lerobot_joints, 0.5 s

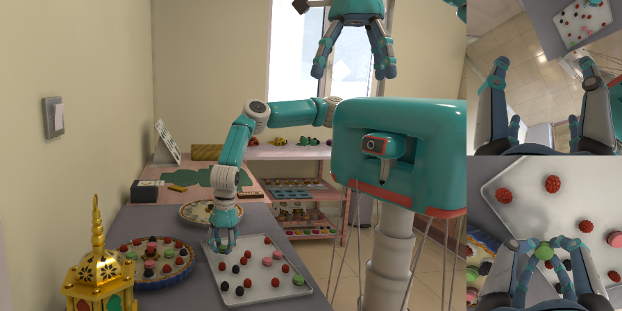R joints 88 30 -109 65 108 -57 -48, 550 -167 804, 1 0 -100, -8 100 0, 26, tips 0 -19 123, 20 0 123, 0 20 123, -20 0 123. L joints 124 43 -87 44 -63 115 -59, 523 220 1296, 0 0 -100, 0 -100 0, 126, tips 0 73 123, 73 0 123, 0 -73 123, -73 0 123. Torso joints 445. Base. Camera 952 605 1272, -47 -85 -21, -88 48 2
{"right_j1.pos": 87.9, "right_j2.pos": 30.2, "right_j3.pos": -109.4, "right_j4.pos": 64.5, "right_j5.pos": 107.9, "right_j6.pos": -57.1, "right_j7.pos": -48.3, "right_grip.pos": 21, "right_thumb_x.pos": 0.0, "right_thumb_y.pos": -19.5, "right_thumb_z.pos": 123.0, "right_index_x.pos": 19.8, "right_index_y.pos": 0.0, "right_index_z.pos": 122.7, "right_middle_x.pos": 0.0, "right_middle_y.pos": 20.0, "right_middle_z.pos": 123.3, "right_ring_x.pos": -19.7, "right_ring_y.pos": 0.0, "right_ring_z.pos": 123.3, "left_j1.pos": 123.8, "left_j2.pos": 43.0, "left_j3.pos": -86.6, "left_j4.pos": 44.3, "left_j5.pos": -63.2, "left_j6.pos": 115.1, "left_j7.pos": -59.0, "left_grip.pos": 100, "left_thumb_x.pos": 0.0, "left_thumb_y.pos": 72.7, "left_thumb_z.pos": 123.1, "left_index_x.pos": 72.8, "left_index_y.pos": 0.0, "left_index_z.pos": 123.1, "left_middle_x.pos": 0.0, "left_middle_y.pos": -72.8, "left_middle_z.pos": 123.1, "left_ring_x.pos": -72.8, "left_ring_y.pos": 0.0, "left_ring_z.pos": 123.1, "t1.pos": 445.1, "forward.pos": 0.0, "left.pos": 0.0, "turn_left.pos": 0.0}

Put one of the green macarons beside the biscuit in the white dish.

{"right_j1.pos": 90.8, "right_j2.pos": 47.1, "right_j3.pos": -112.2, "right_j4.pos": 78.8, "right_j5.pos": 107.3, "right_j6.pos": -55.3, "right_j7.pos": -53.2, "right_grip.pos": 9, "right_thumb_x.pos": 0.0, "right_thumb_y.pos": -17.1, "right_thumb_z.pos": 122.1, "right_index_x.pos": 15.8, "right_index_y.pos": 0.0, "right_index_z.pos": 121.1, "right_middle_x.pos": 0.0, "right_middle_y.pos": 15.0, "right_middle_z.pos": 121.3, "right_ring_x.pos": -14.9, "right_ring_y.pos": 0.0, "right_ring_z.pos": 121.4, "left_j1.pos": 123.8, "left_j2.pos": 43.1, "left_j3.pos": -86.6, "left_j4.pos": 44.5, "left_j5.pos": -63.2, "left_j6.pos": 115.0, "left_j7.pos": -58.9, "left_grip.pos": 100, "left_thumb_x.pos": 0.0, "left_thumb_y.pos": 72.7, "left_thumb_z.pos": 123.1, "left_index_x.pos": 72.8, "left_index_y.pos": 0.0, "left_index_z.pos": 123.1, "left_middle_x.pos": 0.0, "left_middle_y.pos": -72.8, "left_middle_z.pos": 123.1, "left_ring_x.pos": -72.8, "left_ring_y.pos": 0.0, "left_ring_z.pos": 123.1, "t1.pos": 445.5, "forward.pos": 0.0, "left.pos": 0.0, "turn_left.pos": 0.0}
